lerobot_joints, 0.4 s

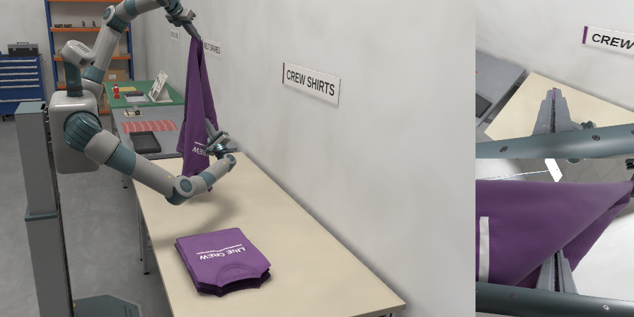R joints 50 5 -50 65 -15 62 -161, 640 162 1204, -17 80 57, 59 -38 71, 4. L joints 156 15 -113 79 -77 99 83, 601 161 1602, 61 40 -68, 56 -83 1, 3. Torso joints 782. Base. Camera 111 -1885 1750, 30 89 -33, 95 -32 1
{"right_j1.pos": 50.4, "right_j2.pos": 5.2, "right_j3.pos": -50.5, "right_j4.pos": 64.9, "right_j5.pos": -14.8, "right_j6.pos": 61.5, "right_j7.pos": -161.5, "right_grip.pos": 3, "left_j1.pos": 156.2, "left_j2.pos": 15.0, "left_j3.pos": -113.0, "left_j4.pos": 79.5, "left_j5.pos": -76.7, "left_j6.pos": 99.4, "left_j7.pos": 82.5, "left_grip.pos": 2, "t1.pos": 781.6, "forward.pos": 0.0, "left.pos": 0.0, "turn_left.pos": 0.0}

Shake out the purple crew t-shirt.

{"right_j1.pos": 50.4, "right_j2.pos": 5.2, "right_j3.pos": -50.5, "right_j4.pos": 64.9, "right_j5.pos": -14.8, "right_j6.pos": 61.6, "right_j7.pos": -161.5, "right_grip.pos": 4, "left_j1.pos": 156.2, "left_j2.pos": 15.0, "left_j3.pos": -113.0, "left_j4.pos": 79.4, "left_j5.pos": -76.7, "left_j6.pos": 99.5, "left_j7.pos": 82.5, "left_grip.pos": 4, "t1.pos": 781.6, "forward.pos": -0.1, "left.pos": 0.1, "turn_left.pos": 0.0}
